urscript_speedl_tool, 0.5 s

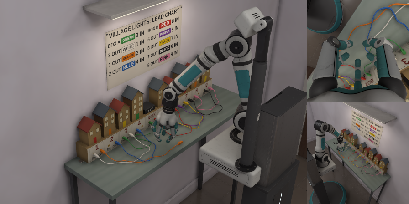R 68 1290 1878, -12 99 -1, -57 -6 82, 51, tips 0 -33 146, 32 -10 146, 20 27 146, -20 27 147, -32 -11 146. Base. Camera 2229, 1 50 86, 100 -1 0

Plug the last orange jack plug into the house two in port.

speedl(in_tool([-0.147, -0.033, 0.017, 0.15, 0.03, 0.11]), a=5)
rq_move(173)
set_thumb([0.000, 0.000, 0.000])
set_index([0.000, 0.000, 0.000])
set_middle([0.000, 0.000, 0.000])
set_ring([0.000, 0.000, 0.000])
set_little([0.000, 0.000, 0.000])
set_base([0.000, 0.000, 0.000])
